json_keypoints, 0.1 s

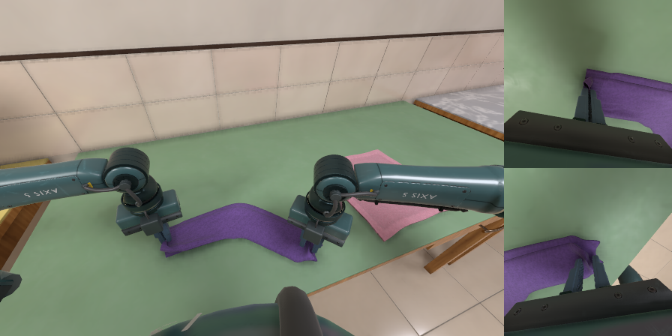R 364 -74 847, 0 0 -100, -34 -94 0, 18. L 320 265 848, -1 -1 -100, 57 -82 1, 2. Base. Camera 113 15 1273, 75 14 -65, 18 -98 0
{"right": {"points": [364.1, -73.9, 966.9, 370.6, -56.3, 846.8, 357.7, -92.2, 846.9]}, "left": {"points": [321.0, 266.5, 967.6, 326.6, 256.0, 847.7, 314.0, 274.4, 847.6]}, "base": [0.0, 0.0, 0.000]}

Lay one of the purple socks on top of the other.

{"right": {"points": [362.3, -78.5, 967.8, 370.9, -55.3, 847.8, 353.9, -102.4, 847.9]}, "left": {"points": [318.5, 270.6, 968.6, 331.4, 249.4, 848.7, 304.0, 289.2, 848.5]}}
